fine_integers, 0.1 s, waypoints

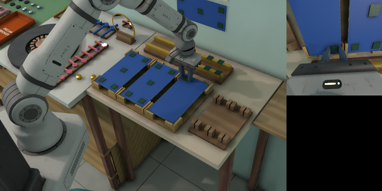R 463 -422 40, 0 0 -100, 45 89 0, 28. Base. Camera -527 -578 962, 67 23 -71, 22 -97 -11
46298,-42161,3983,-7315,-30547,7,2775,0,0,0

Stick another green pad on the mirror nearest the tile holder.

46308,-42163,4560,-7322,-30574,-81,2775,1,0,0
